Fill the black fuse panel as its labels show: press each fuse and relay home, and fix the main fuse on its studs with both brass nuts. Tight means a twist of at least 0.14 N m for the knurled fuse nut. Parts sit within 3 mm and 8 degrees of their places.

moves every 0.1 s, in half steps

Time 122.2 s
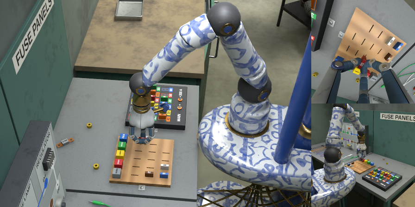C542 R494773518500600498493498400002t500487645i504506644m494505645e552653521

R529500610
R530500611e513490535
R529500610e510494532
R529500610e507494534
R528498608
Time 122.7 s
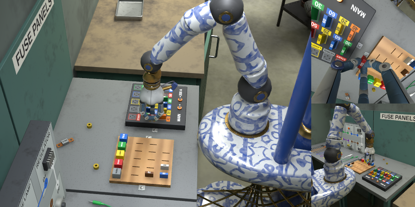C542 R502773548500600499493499400002t500487645i504506644m494505645e555651532

R528498608
R529500610503502500500
R529500610
R528500608
R527502606
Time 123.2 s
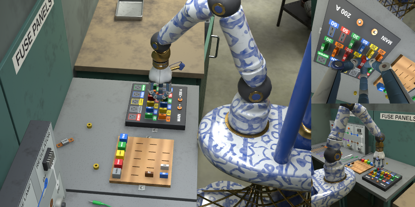C542 R509773577500600499493499400002t500487645i504506644m494505645e554651543

R526508599
R519520575e474516533
R511532543e470518524
R504532519e477516516
R502526506e485512510
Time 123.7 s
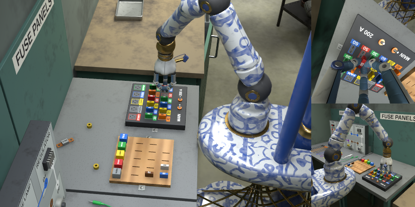C542 R514779594501600500493500400002t500487645i504506644m494505645e548656552

R500516500e491506504
R500510497e494504502
Re497502500
hold
hold
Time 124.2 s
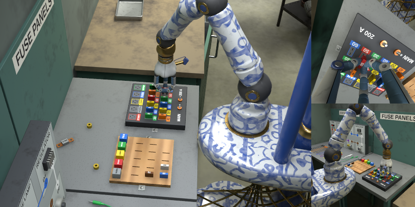C542 R514781594500600500493500400002t500487645i504506644m494505645e546657552

R499502498500496503500
R500504497500492503500
R502506499501494502500
R500508500
R500506500
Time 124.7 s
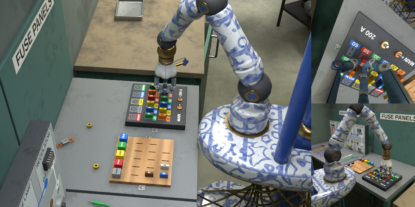C542 R514783594499600500496500400002t500487645i504506643m494505645e547657553

R500504500
hold
hold
R502508499
R502514499
R499520498
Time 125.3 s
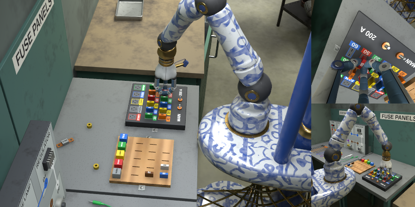C542 R514784594499600501496501400002t500488645i504506643m494505645e546657554

R499522498
R500522500
R502520499
R502522499
R500522497
R500522497
R500520497
R500512497
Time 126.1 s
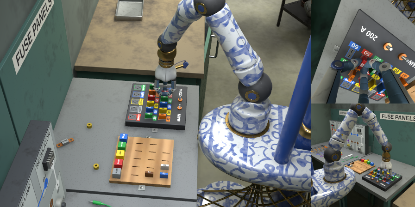C542 R514786594498600501496501400002t500488644i503506643m494506644e545658555

R500504497
R500500497
R500498497
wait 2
Rt500518489i480486483m522486482
Rt500501500i499500500m501500500
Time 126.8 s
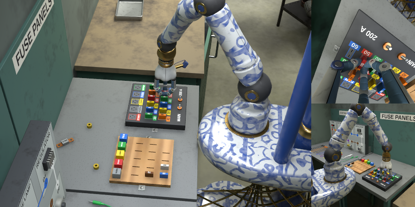C542 R514785594499600501496501400002t500488645i504506643m494506645e545658554

Rt500499500i500501500m499500500
Rt500499500i501501500m499501500
Rt500499499i501500499m499501499
Rt500499499i502501499m499501499
Rt500494500i509503501m493504500
Rt500492501i510503502m492503501
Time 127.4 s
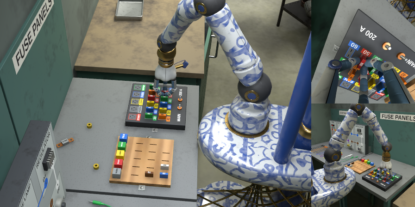C542 R514785594499600500496500400012t500482645i508508644m490508645e545658554

Ri509502502m492503501
Rt500499501i506501502m495501501
hold
hold
Rt500501500
R500498500
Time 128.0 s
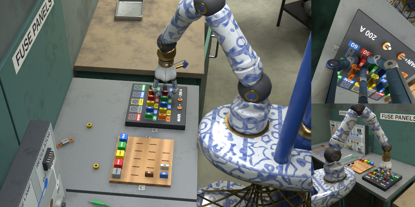C542 R514785594499600500496500400026t500478647i518510647m482510646e545658554

R500492500i501500500
R500482500
R501470494
R501460480
R499462454
